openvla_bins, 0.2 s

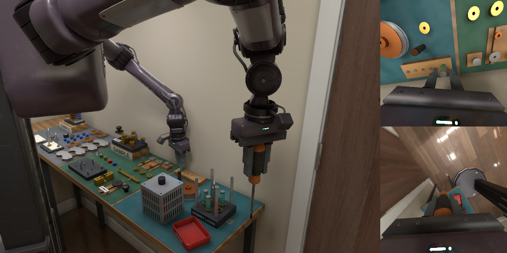R 147 96 624, 1 93 36, -94 13 -31, 29. L -40 163 1229, 9 91 39, -54 -29 79, 30. Base. Camera 647, -1 -93 -36

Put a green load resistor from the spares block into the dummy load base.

128 128 128 128 128 128 1 127 128 128 128 129 129 0 128 128 128
